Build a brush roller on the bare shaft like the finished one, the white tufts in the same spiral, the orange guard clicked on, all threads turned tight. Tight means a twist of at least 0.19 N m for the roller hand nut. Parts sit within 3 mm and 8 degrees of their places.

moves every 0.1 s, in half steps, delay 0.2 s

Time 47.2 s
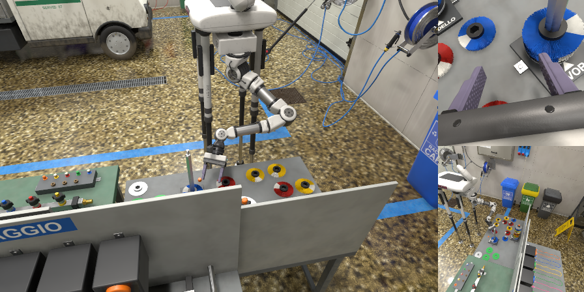C539 R484740478478562424404500528072e583695549

R579506532500462500500e513526545
R581506536501462497500e516520546
R581508542502462499500
R582508548500462500500
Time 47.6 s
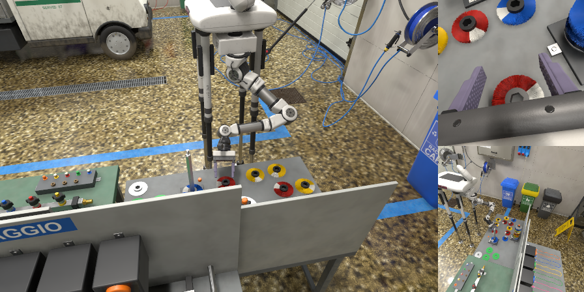C539 R503742485502561421400499497072e587701560

R582506553500462500500
R583506559502462499500
R583506563502464499500e520510562
R578506566501466497500e518508563
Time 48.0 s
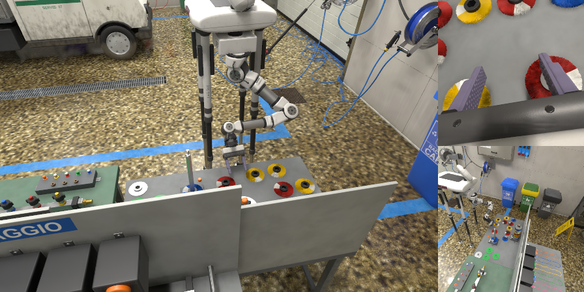C539 R518743494521562424404499473072e591704571

R566506561499470498500
R550508542500476500500
R534512523502484499500
R517508512502492499500
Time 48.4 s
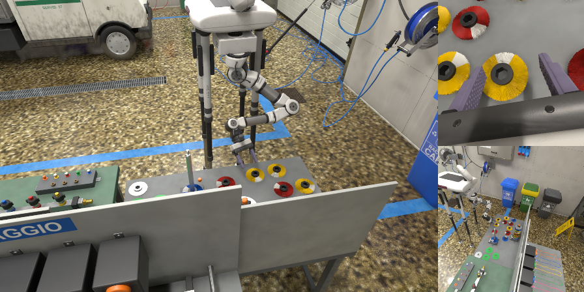C539 R535744508539561432413500450072e595705584

hold
hold
hold
hold
R511522486500500500488
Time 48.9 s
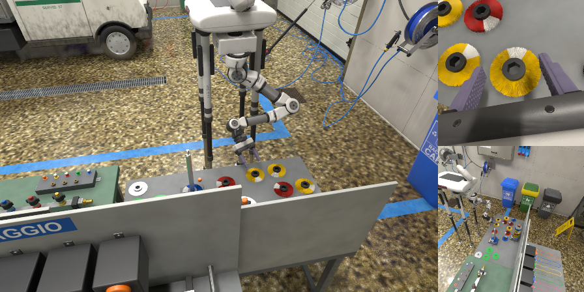C539 R539745511545562435418500443072e596705587

R522544473
R521554476e499504507
R513550485e496508506
R505538493e496508504
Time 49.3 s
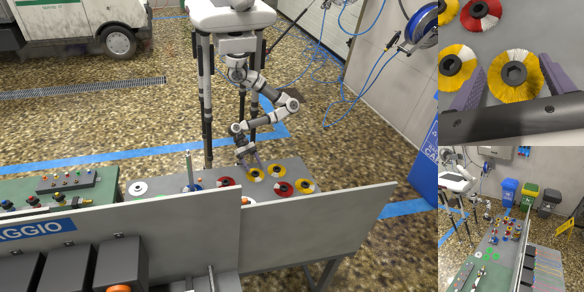C539 R542750508545562435418500443072e596704587

R503524496
hold
hold
R500500500500500500460
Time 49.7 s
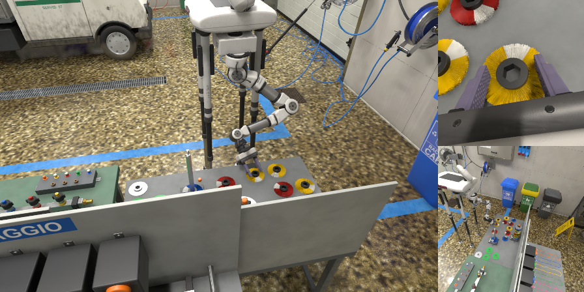C539 R544758506545562435418500443060e595706588

R500500500500500500460
R500500500500500500460
hold
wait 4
R500500500500500500460
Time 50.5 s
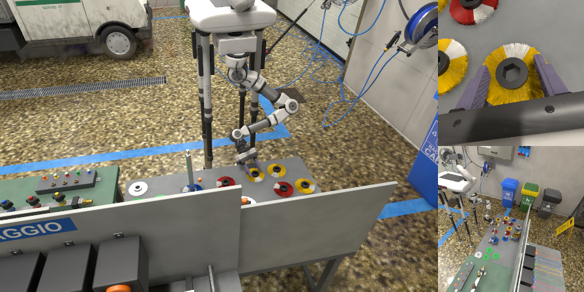C539 R544758506545562435418500443052e595706588

R500500500500500500490
R500500500500500500490
R500500500500500500490
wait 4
R498480496500504500500
R495458489500508500500
R485440474500514500500
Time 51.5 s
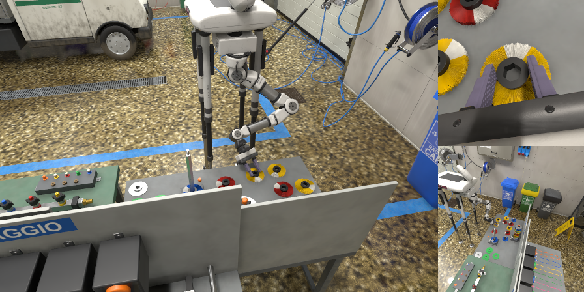C539 R544758506545562435418500443042e595706588

R477430458500518500500
R469422446500522500500e506474463
R461418441500524500500
R457418441498526501500
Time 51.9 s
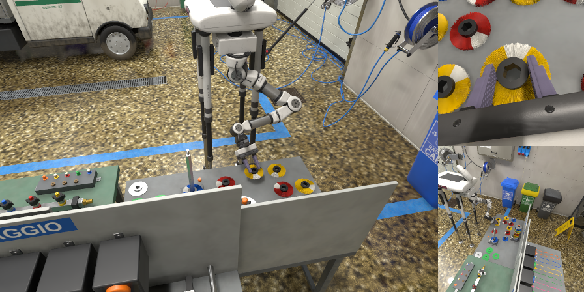C539 R540745499537562431412500453042e597701584

R453418441498526501500
R450418445499526498500
R447418448500526500500
R445418454498526501500
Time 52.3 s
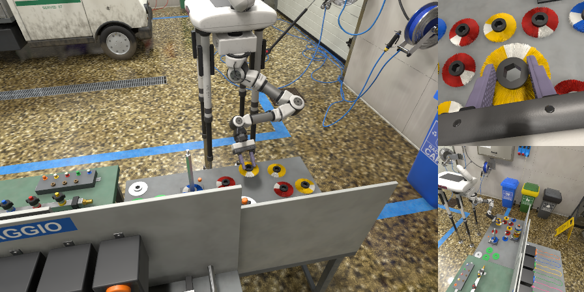C539 R530727486523562425404500470042e598694573

R443416457498526501500e487464448
R439416463500528500500
R437416469500528500500
R434416475498528501500
